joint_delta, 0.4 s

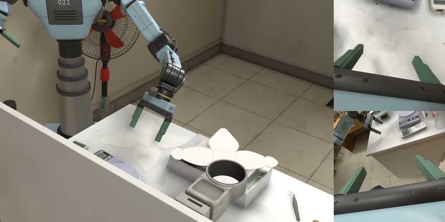R joints 29 23 7 126 -104 100 -3, 427 -183 239, 42 76 -50, 78 -58 -23, 110. L joints 53 29 -28 56 66 -74 134, 645 286 43, 39 -45 -80, -76 -65 0, 110. Torso joints 183. Camera 1881 173 891, -84 12 -53, 12 99 4

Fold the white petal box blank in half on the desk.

L488486502461498529466500
